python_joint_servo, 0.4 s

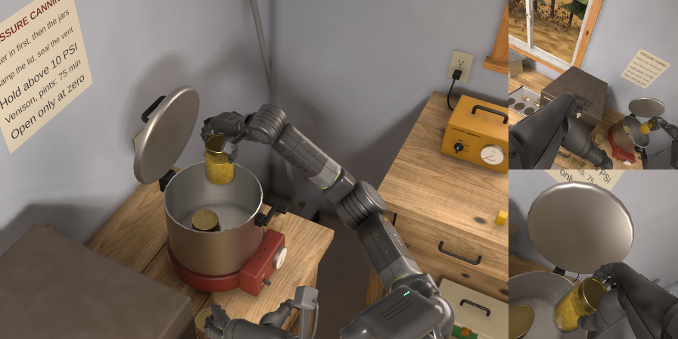R joints 89 46 -42 69 45 -84 22, 643 -427 377, 25 -7 -97, 93 -26 26, 74, tips 15 4 125, 21 93 125, 4 93 125, -12 88 122, -27 89 109. L joints 151 41 -62 105 106 -102 133, 258 95 640, 38 -76 -53, -85 -51 11, 96, tips 15 12 123, 21 -106 124, 4 -106 125, -13 -107 122, -28 -104 102. Torso joints 335. Camera -27 589 1518, 35 -62 -71, -88 -48 -1
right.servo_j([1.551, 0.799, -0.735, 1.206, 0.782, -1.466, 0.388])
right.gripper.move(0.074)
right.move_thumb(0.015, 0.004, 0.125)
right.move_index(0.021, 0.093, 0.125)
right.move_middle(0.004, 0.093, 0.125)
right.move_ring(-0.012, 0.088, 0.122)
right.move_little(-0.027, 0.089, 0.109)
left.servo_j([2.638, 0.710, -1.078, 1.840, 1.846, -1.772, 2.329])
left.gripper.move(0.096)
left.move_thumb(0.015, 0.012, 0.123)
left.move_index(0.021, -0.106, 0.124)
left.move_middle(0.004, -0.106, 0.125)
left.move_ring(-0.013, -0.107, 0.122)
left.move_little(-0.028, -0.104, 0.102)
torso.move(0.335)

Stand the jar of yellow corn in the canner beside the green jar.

right.servo_j([1.483, 0.826, -0.728, 1.264, 0.775, -1.442, 0.428])
right.gripper.move(0.059)
right.move_thumb(0.017, 0.043, 0.118)
right.move_index(0.021, 0.073, 0.125)
right.move_middle(0.004, 0.082, 0.124)
right.move_ring(-0.012, 0.087, 0.122)
left.servo_j([2.639, 0.710, -1.078, 1.841, 1.846, -1.772, 2.330])
